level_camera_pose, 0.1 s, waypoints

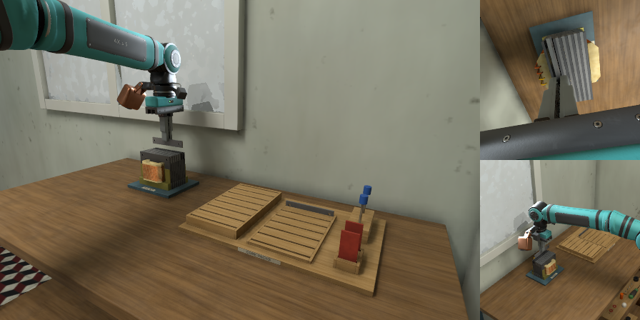R -219 167 854, 0 100 0, -50 0 -87, 3. Camera 324, 0 27 96, 100 -1 0
R445542463500600500450500413003

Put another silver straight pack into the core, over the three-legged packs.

R444543464500600500450500414000
